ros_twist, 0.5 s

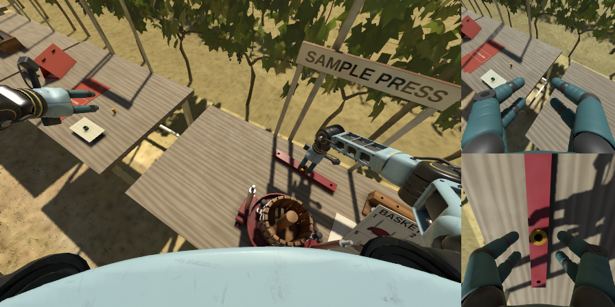R 478 -372 67, 0 0 -100, -76 65 0, 57, tips 18 -37 131, 19 37 131, -19 37 131, -19 -37 131. L 522 399 435, 77 1 -64, 0 -100 0, 40, tips 19 28 131, 19 -28 131, -19 -28 131, -19 28 131. Base. Camera 121 -3 780, 52 -2 -86, -5 -100 0

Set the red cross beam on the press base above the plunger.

right_twist: {linear: {x: -0.002, y: 0.003, z: -0.045}, angular: {x: 0.00, y: 0.00, z: 0.00}}
right_gripper: {position: 0.057}
right_thumb: {thumb_x: 0.000, thumb_y: 0.000, thumb_z: 0.000}
right_index: {index_x: 0.000, index_y: 0.000, index_z: 0.000}
right_middle: {middle_x: 0.000, middle_y: 0.000, middle_z: 0.000}
right_ring: {ring_x: 0.000, ring_y: 0.000, ring_z: 0.000}
left_twist: {linear: {x: 0.000, y: 0.000, z: 0.000}, angular: {x: 0.00, y: 0.00, z: 0.00}}
left_gripper: {position: 0.040}
left_thumb: {thumb_x: 0.000, thumb_y: 0.000, thumb_z: 0.000}
left_index: {index_x: 0.000, index_y: 0.000, index_z: 0.000}
left_middle: {middle_x: 0.000, middle_y: 0.000, middle_z: 0.000}
left_ring: {ring_x: 0.000, ring_y: 0.000, ring_z: 0.000}
cmd_vel: {linear: {x: 0.000, y: 0.000}, angular: {z: 0.000}}
